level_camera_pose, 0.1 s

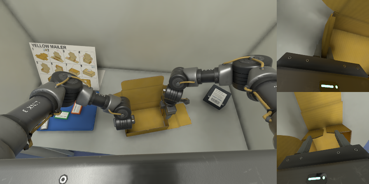R 158 736 323, -1 100 2, 18 2 -98, 76. L -82 796 288, -7 92 37, 98 0 19, 10. Base. Camera 824, 0 85 52, 100 0 0
R540684331499600502518502402076 L479699322493592537598500519010 B500500500

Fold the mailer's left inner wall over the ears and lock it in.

R540685331500600502518502402076 L480699322492591540598500518013
